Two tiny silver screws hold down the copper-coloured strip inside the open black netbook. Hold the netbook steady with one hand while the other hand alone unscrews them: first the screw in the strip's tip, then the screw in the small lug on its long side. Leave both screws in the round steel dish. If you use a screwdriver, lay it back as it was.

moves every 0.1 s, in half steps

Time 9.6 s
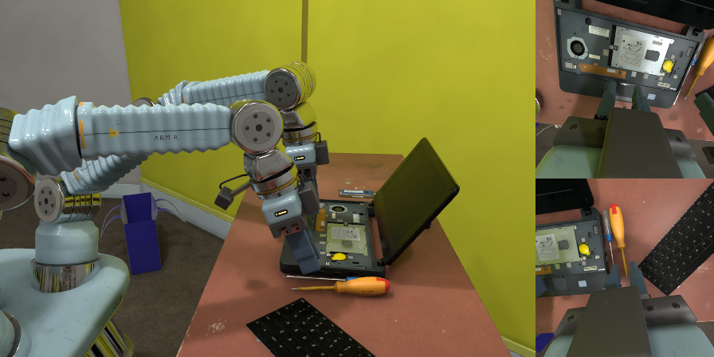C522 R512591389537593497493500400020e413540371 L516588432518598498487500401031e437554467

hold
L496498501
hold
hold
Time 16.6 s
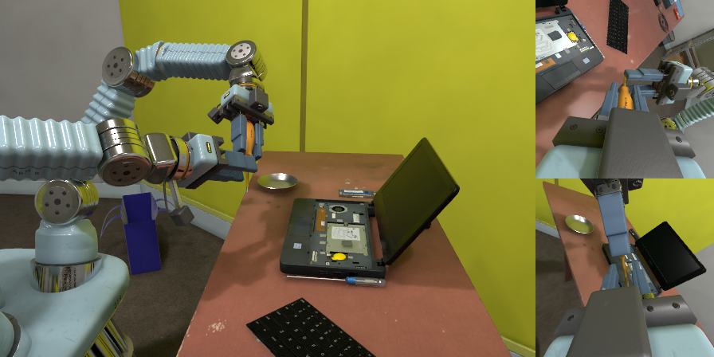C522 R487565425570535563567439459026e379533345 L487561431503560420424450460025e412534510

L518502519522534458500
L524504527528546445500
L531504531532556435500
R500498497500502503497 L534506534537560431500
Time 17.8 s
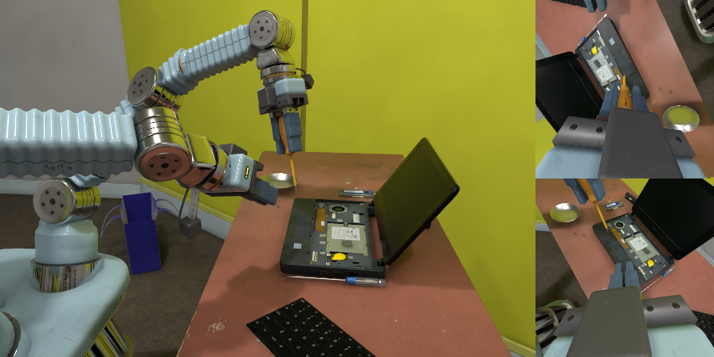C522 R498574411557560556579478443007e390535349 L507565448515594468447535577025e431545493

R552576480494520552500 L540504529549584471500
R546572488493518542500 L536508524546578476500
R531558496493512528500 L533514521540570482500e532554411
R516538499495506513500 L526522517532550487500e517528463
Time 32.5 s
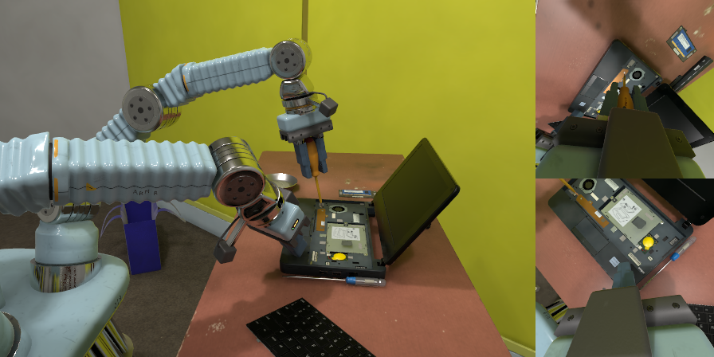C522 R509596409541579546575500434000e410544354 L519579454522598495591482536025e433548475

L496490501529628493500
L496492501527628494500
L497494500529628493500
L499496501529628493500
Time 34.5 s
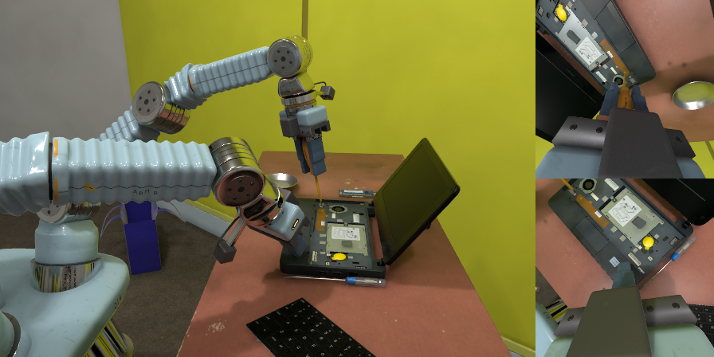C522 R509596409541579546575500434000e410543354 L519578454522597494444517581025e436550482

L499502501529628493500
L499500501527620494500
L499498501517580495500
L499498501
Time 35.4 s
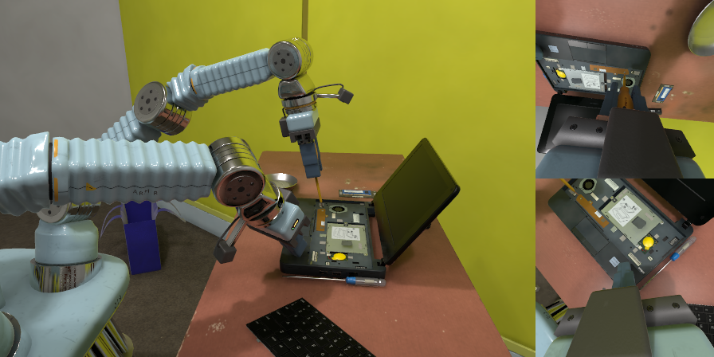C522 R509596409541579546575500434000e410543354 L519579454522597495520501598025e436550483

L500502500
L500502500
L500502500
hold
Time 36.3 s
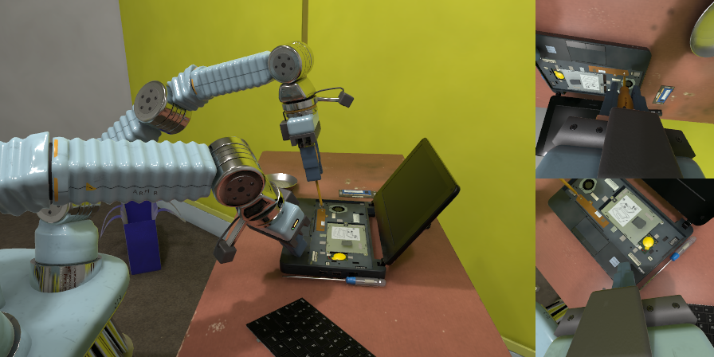C522 R509596409541579546575500434000e410543354 L519580454522597495520501598025e436550484

L500506500489452502500
L500506500479406506500
L500506500474380507500
L500506500471372507500
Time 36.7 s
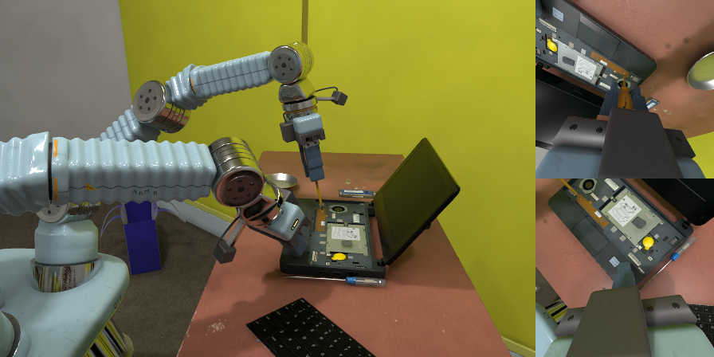C522 R509596409541578546575499434000e410544354 L519581454522597494469512594025e436550484

L500506500471372507500
L501504501471370507500
L503506500473370509500
L501506501471370507500
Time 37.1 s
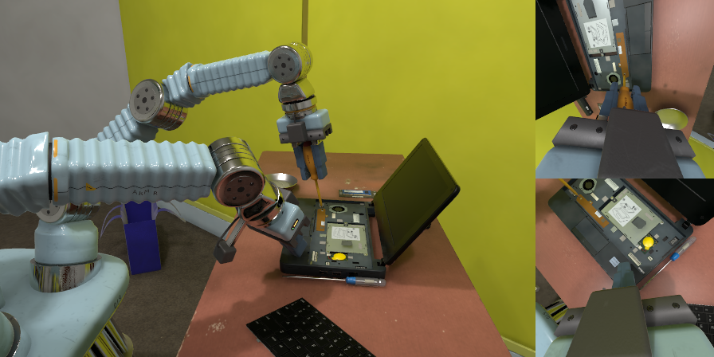C522 R509596409542578546575499434000e410544354 L519581454522597494409523534025e435549483

L501506501473370509500e503504494
L501506501471370507500
L501506501473370509500
L501506501473370509500
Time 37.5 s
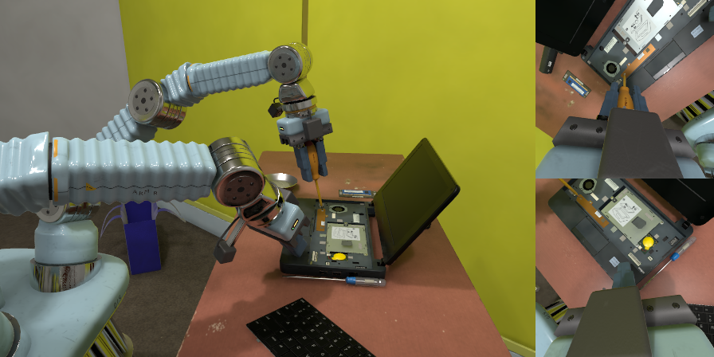C522 R509596409541578546575499434000e410544354 L519581454522597494416516448025e434548482

L501506501473370509500
L500506503471370507500
L500506503471370507500
L500506503473372509500
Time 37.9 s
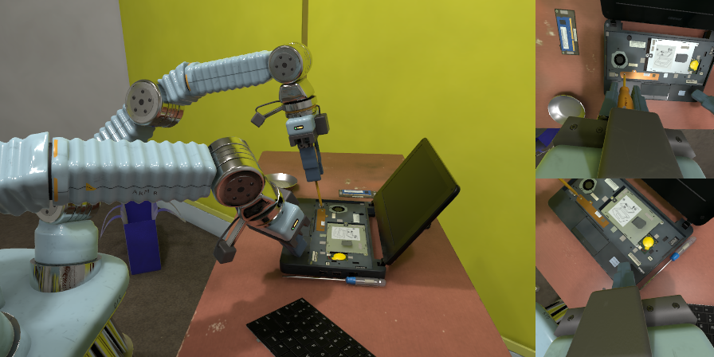C522 R509596409541578546575499434000e410544354 L520581454523597494486497401025e433547480

L501506501473370509500
L500506500473370509500
L499506501471370507500
L499506501471370507500
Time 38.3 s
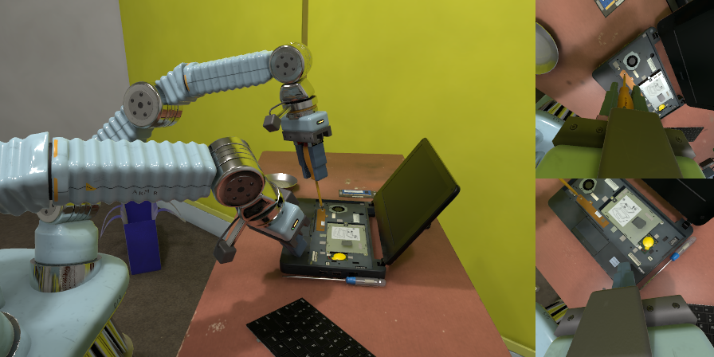C522 R509596409541578546575499434000e410544354 L520581454522597495567481428025e433547478

L500506500470370509500
L500506500471372510500
L500506500471370507500
L500506500471370507500
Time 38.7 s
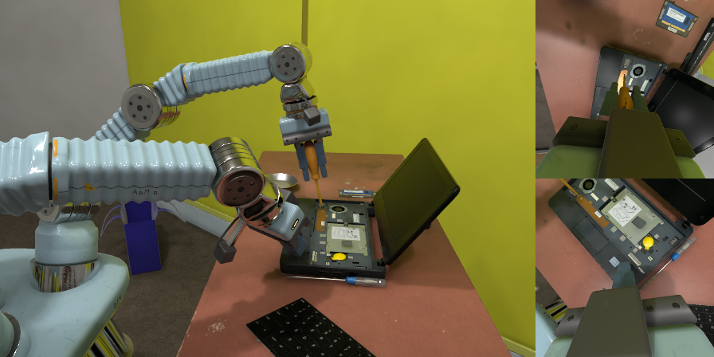C522 R509596409541579546575499434000e410544354 L520581454522597495597479510025e432547476

L500506500471372507500
L500506500474380507500
L500506500483418505500
L500504500
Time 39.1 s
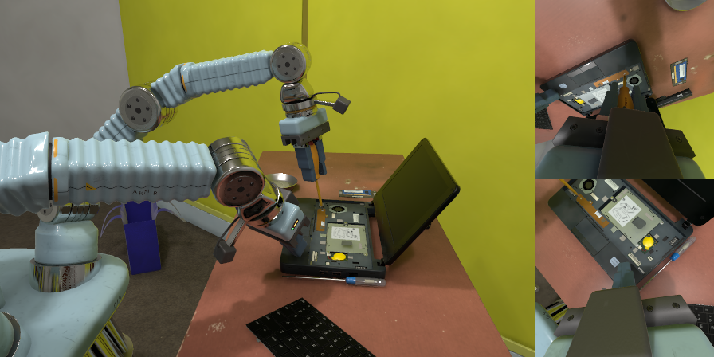C522 R509596409541578546575499434000e410544354 L519581454522597495563490577025e432547474

L500498500499492501500
L497492500501506499500
L496488501510548496500
L496484501520594495500
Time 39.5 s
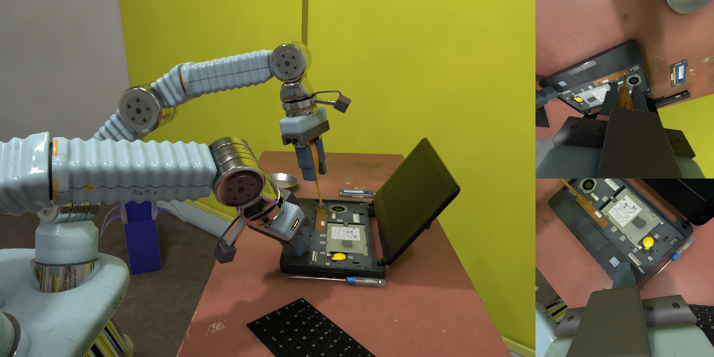C522 R509596409541579546575500434000e410543354 L519580454522597495564490576025e432547474

L497488503527620494500
L496490501529626493500
L496490501529626493500
L497490500529628493500
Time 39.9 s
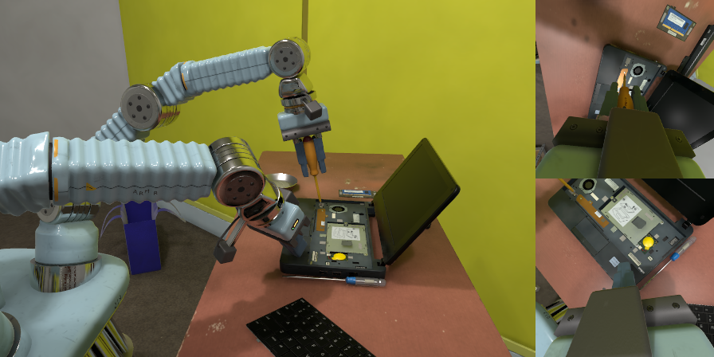C522 R509596409541579546575500434000e410543354 L519578454522597495597478493025e433547475

L499496501529628493500
L497498503529628493500
L497498503529626493500
L497496500530628494500
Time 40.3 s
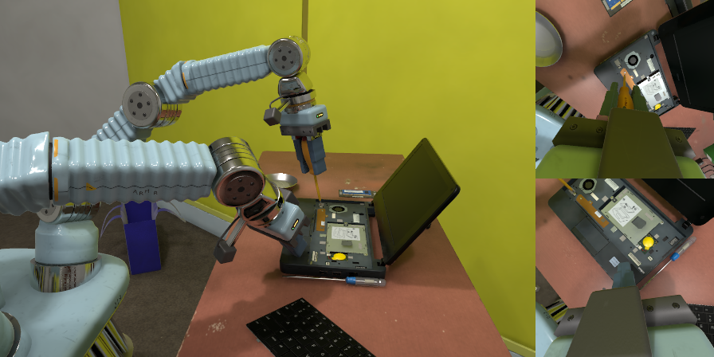C522 R509596409541579546575500434000e410543354 L519578454522597495555483418025e433547477

L497498500530628494500
L497498500529626493500
L499498501529628493500
L499496501529626493500
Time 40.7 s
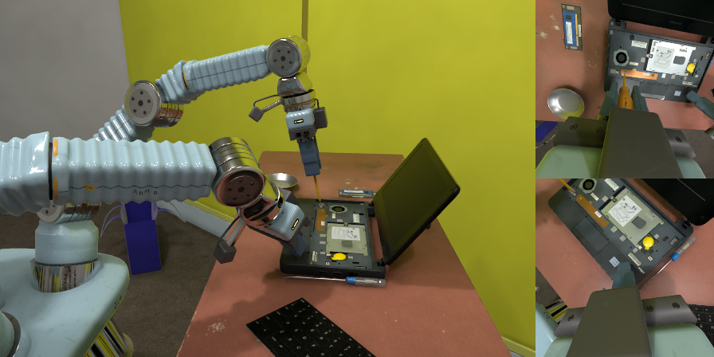C522 R509596409541579546575500434000e410543354 L519578454522597495471501404025e433547479

L499498499529628493500
L497498500529628493500
L499498501529626493500
L499496501529626493500
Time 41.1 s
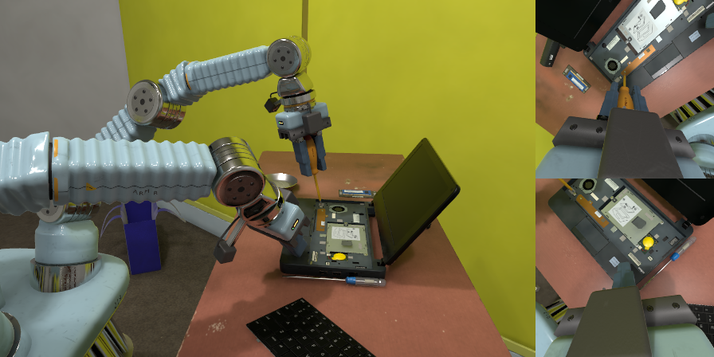C522 R509596409541579546575500434000e410543354 L519578454522597494414517452025e434548481

L499496501529626493500
L499498501530628494500
L497498500530628494500
L497500500529628493500
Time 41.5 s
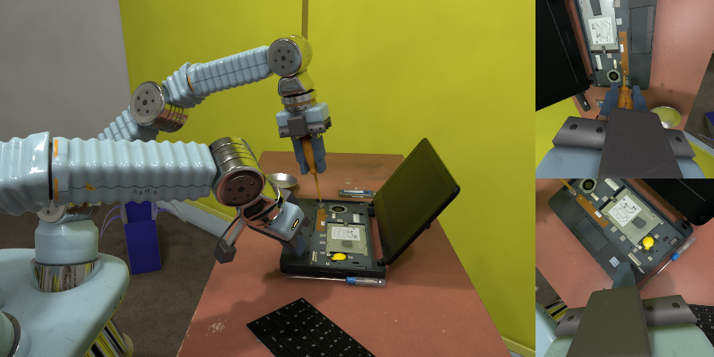C522 R509596409541579546575500434000e410543354 L519578454521598495415521548025e435549481

L499500501527626491500
L499500501529626493500
L500502500529628493500
L500502500527620494500
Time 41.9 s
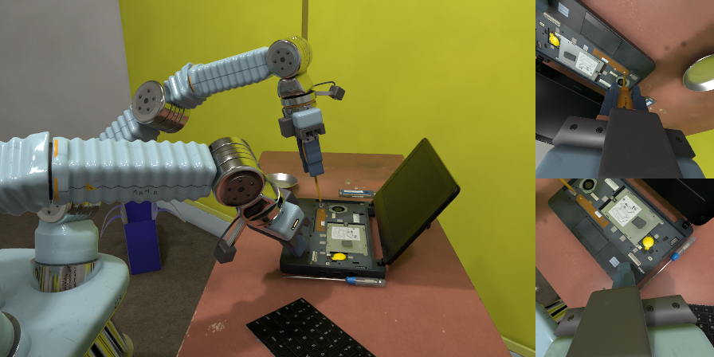C522 R509596409541579546575500434000e410543354 L519578454522597495484509598025e436550483

L500500500517578495500
L497498500507534499500
hold
hold
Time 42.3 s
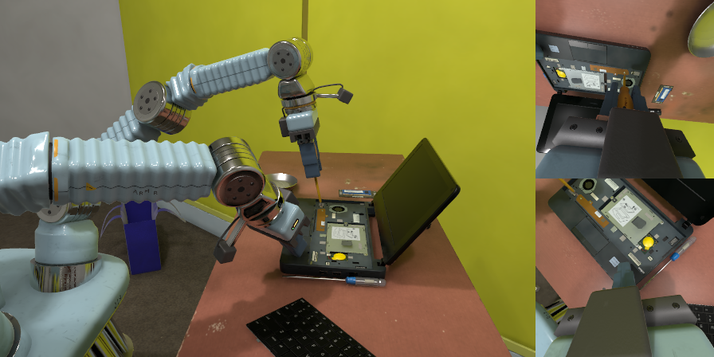C522 R509596409541579546575500434000e410543354 L519579454521598495519501598025e436550483

hold
L500498500
L501500501
L501502501
L500504500
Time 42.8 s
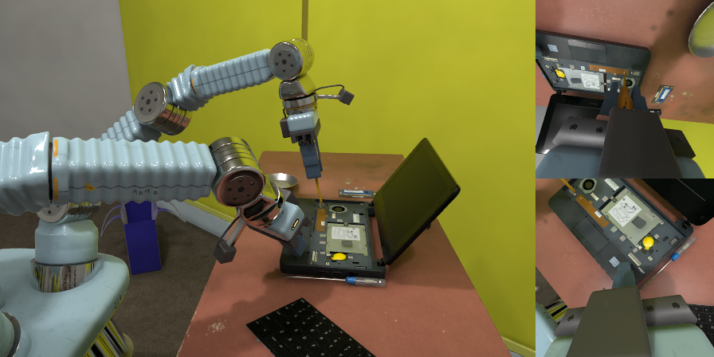C522 R509596409541579546575500434000e410543354 L519579454521598495519501598025e437550483

hold
hold
L499496501
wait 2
L499500501
L499502501
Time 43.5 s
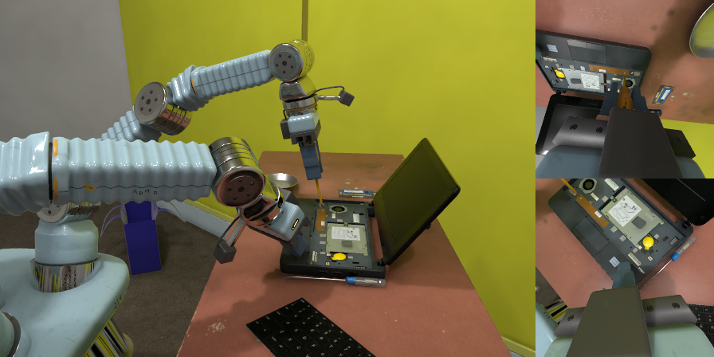C522 R509596409541579546575500434000e410543354 L519580454521598495519501598025e437550483

L500506500
L500506500499492499500
L500506500489452502500
L500506500479408506500
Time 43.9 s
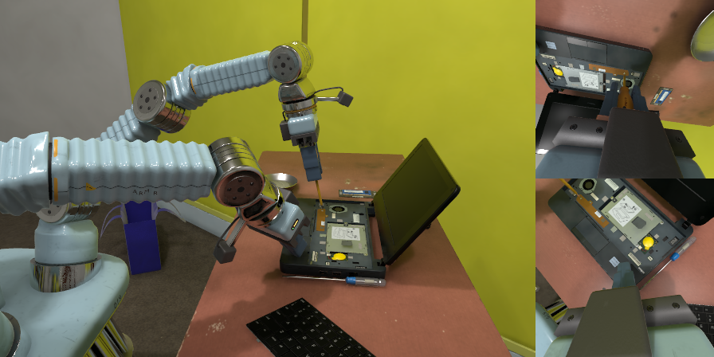C522 R509596409542578546575499434000e410543354 L519580454522597495508504600025e436550484

L501506501473378509500
L500506500471372507500
L500506500473372506500
L500506500474370507500
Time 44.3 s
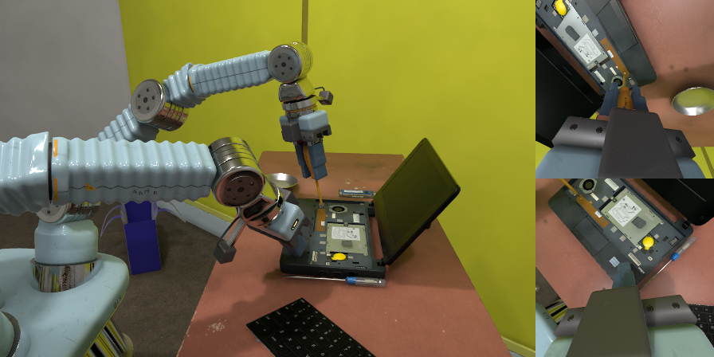C522 R509596409542578546575499434000e410544354 L519580454522597494440519578025e435549483

L503506500473370509500
L501506501473370509500
L500506500471370507500
L500506500471370507500
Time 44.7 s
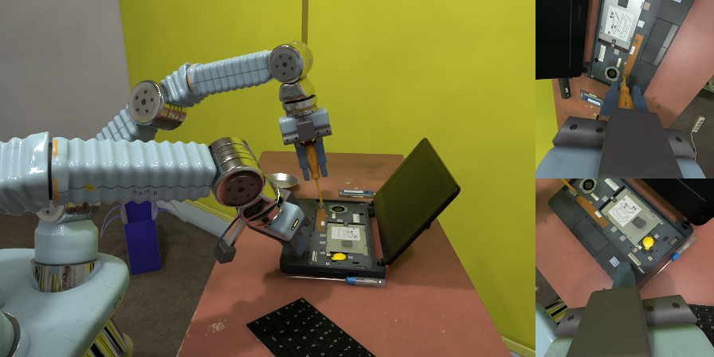C522 R509596409541578546575499434000e410544354 L520580454523597494403522488025e434548481

L500506500471372507500
L497504500471372510500
L497504500470372509500
L497504500470372509500
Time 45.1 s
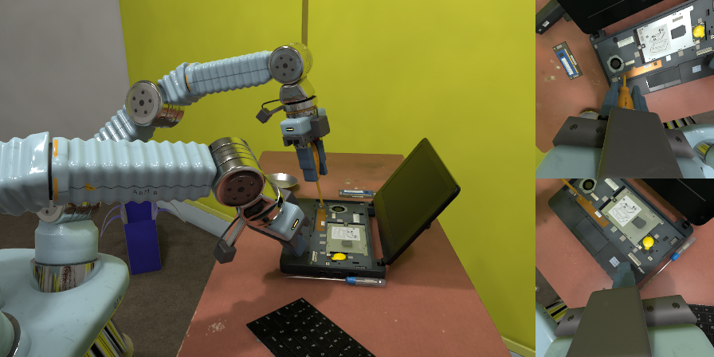C522 R509596409541579546575500434000e410543354 L520581454523597495438510422025e433547480

L497504500470372509500
L496504498471372510500
L496504498471372510500
L496504498470372509500
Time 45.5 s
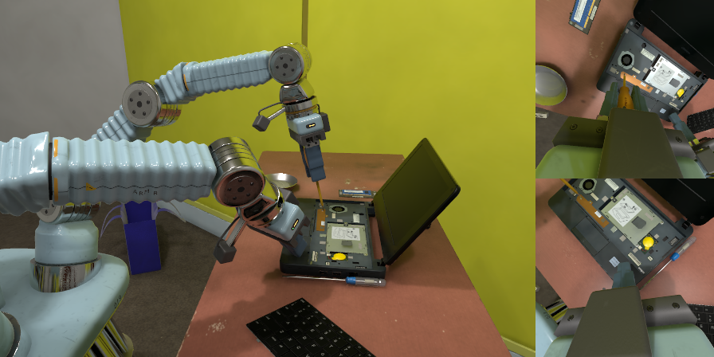C522 R509596409541579546575500434000e410543354 L520581454523597495520490403025e432547478

L497504500468372510500
L497504500468372510500
L496504498471372510500
L497504497471372510500
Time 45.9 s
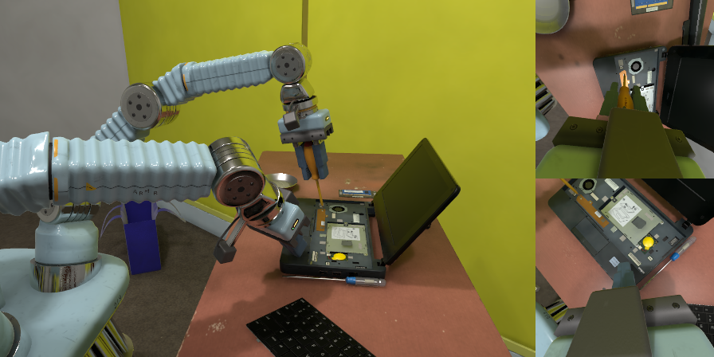C522 R509596409541579546575500434000e410543354 L520581454523597495587477456025e432547476

L496504498470372509500
L496504498470372509500
L496504498470372509500
L497504497473380509500
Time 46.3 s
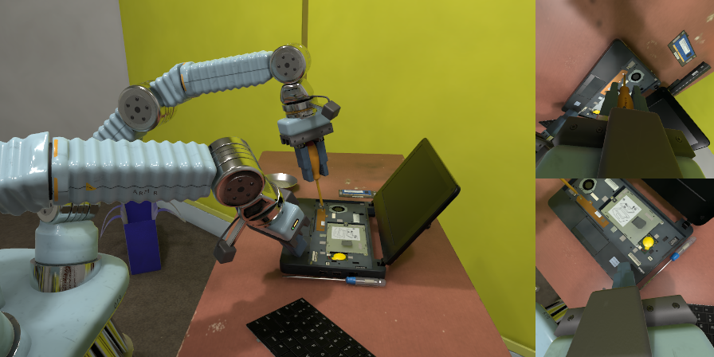C522 R509596409541579546575499434000e410543354 L520581454523597495589481542025e431546473

L497504497481420506500
L497502497491464505500
L496496498
L493490498501508501500
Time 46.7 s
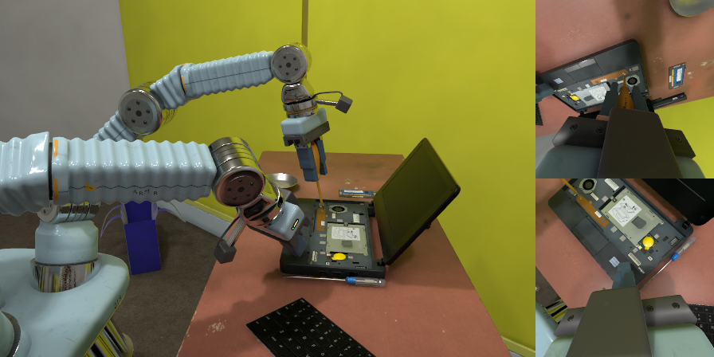C522 R509596409541579546575500434000e410543354 L520581454522597495560490580025e432547472

L492486500510550499500
L493484498520594495500
L497488503526620493500
L497490503529626493500
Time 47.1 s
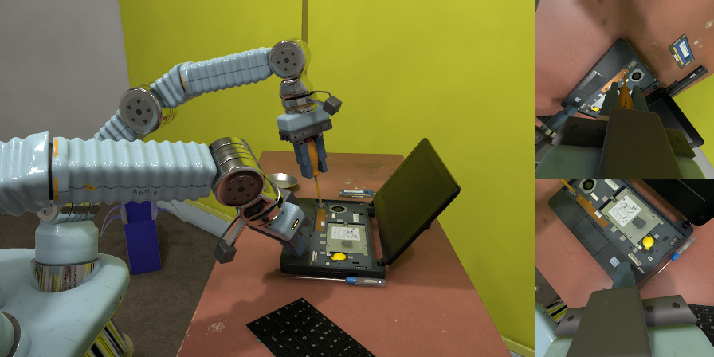C522 R509596409541579546575500434000e410543354 L519579454522597495586483547025e432547473

L497492503529626493500
L497492500529628493500
L496494501527628494500
L497496500530628494500
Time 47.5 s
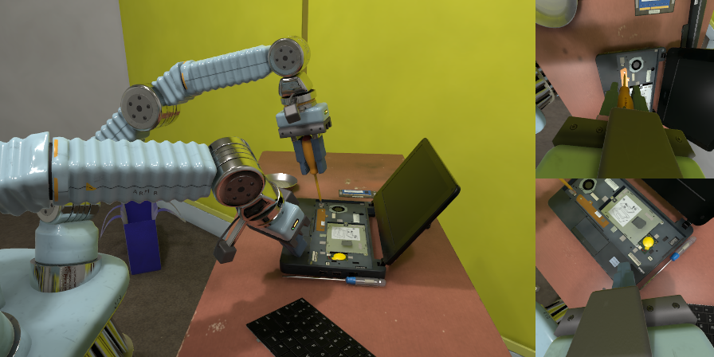C522 R509596409541579546575500434000e410543354 L519578454522597495585478451025e433547475

L499496501529626493500
L499498501529626493500
L499498501529628493500
L497498500529628493500
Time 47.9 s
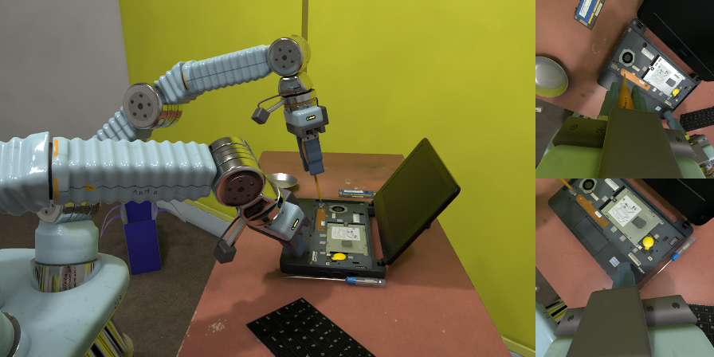C522 R509596409541579546575500434000e410543354 L519577454522597495516491402025e433547477

L499498501529628493500
L499496501529628493500
L499498501529628493500
L499498501529628493500
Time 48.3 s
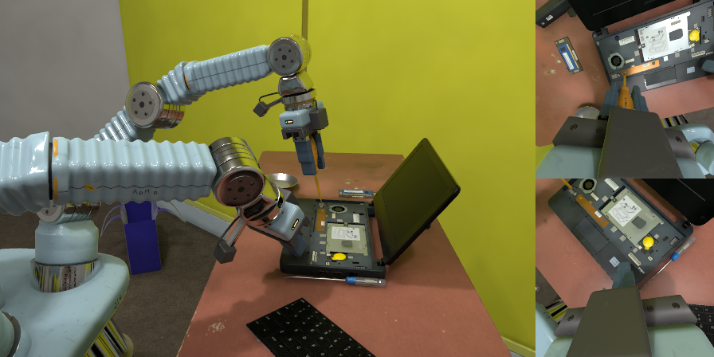C522 R509596409541579546575500434000e410543354 L519577454522597494434510425025e434548479

L497498500529626493500
L497498500529628493500
L497498500529628493500
L499498501529628493500
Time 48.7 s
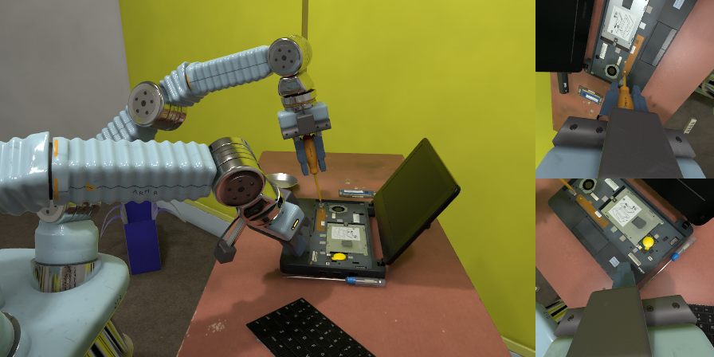C522 R509596409541579546575500434000e410543354 L519578454522597494402522504025e435549480

L499498501530628491500
L499498501530628491500
L499498499529628493500
L500500500529628493500
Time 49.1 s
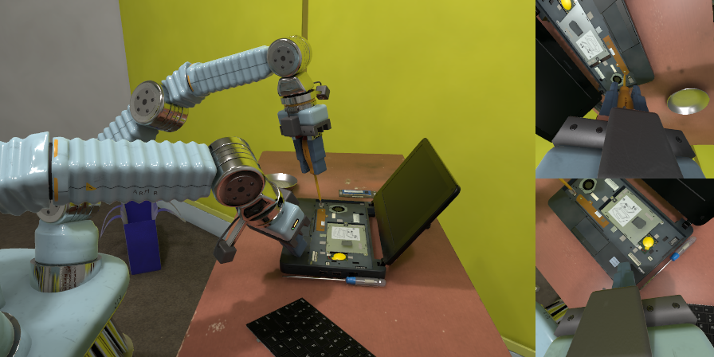C522 R509596409541579546575500434000e410543354 L519578454522597495443517580025e435549481

L500502500529628493500
L499500501526620493500
L499500501517580495500
hold
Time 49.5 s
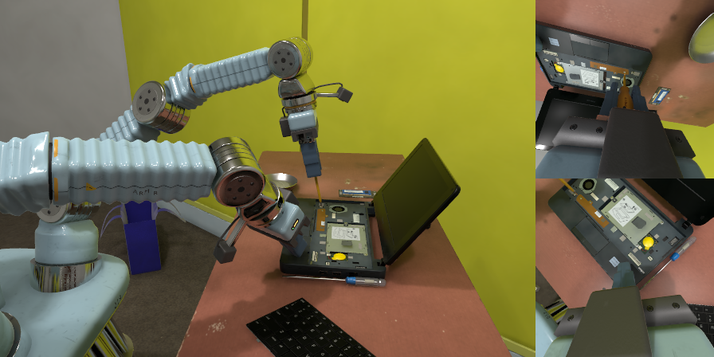C522 R509596409541579546575500434000e410543354 L519578454522597495511503599025e436550483

hold
L497496500500500500500
hold
L499500499
L500502497
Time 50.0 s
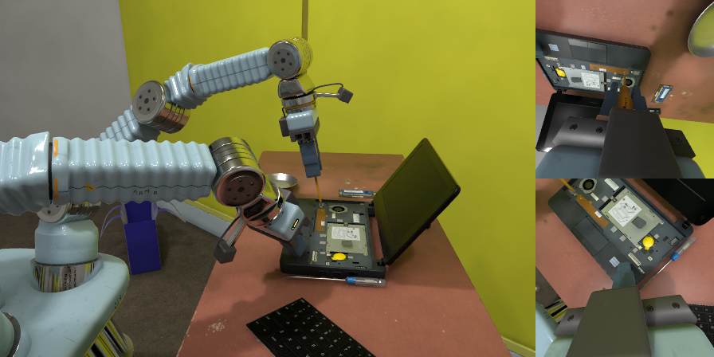C522 R509596409541579546575500434000e410543354 L519578454522597495518501598025e436550483

L500504497
L500504500
L499504501
hold
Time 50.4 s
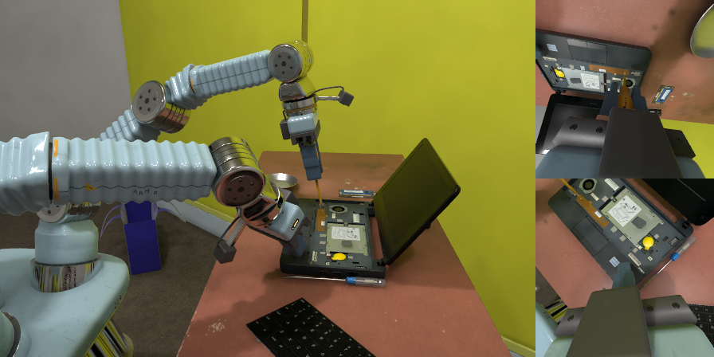C522 R509596409541579546575500434000e410543354 L519580454522597495518501598025e436550483

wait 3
L500498500
L500500500
L500502500
hold
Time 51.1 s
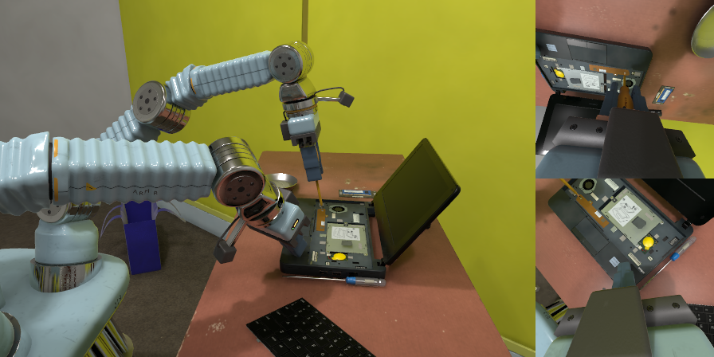C522 R509596409541579546575500434000e410543354 L520580454522597495518501598025e436550483

hold
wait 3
L501500499
hold
hold
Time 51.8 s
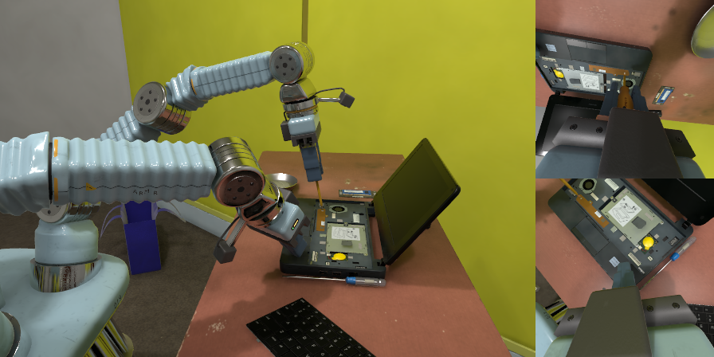C522 R509596409541579546575499434000e410543354 L520581454521598495518501598025e436550483

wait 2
L501502499
L501504499497492500500
L501506499489452502500
L501506499479406503500
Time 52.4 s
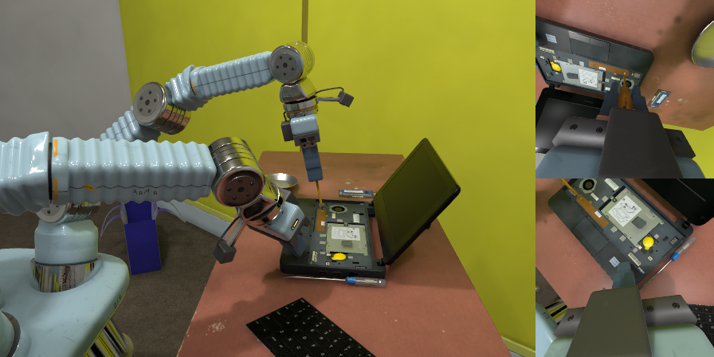C522 R509596409542579546575499434000e410543354 L520581454521598495499505600025e436550482

L501506499473378506500
L501506499470372506500
L501506499470372506500
L501504499470370506500
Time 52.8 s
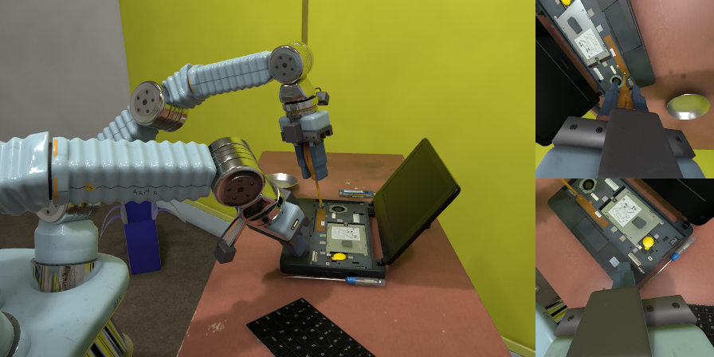C522 R509596409542578546575499434000e410544354 L520581454522597495424520562025e435549481

L503506497469370507500
L503506497470370506500
L501506499470372506500
L501506499470372506500
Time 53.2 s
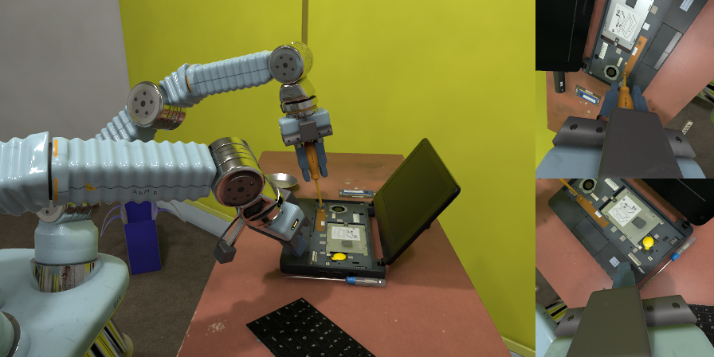C522 R509596409542578546575499434000e410544354 L520581453522597495403521488025e435548480

L503506500470370506500
L501506499471370507500
L503506500470370506500
L503506500470370506500
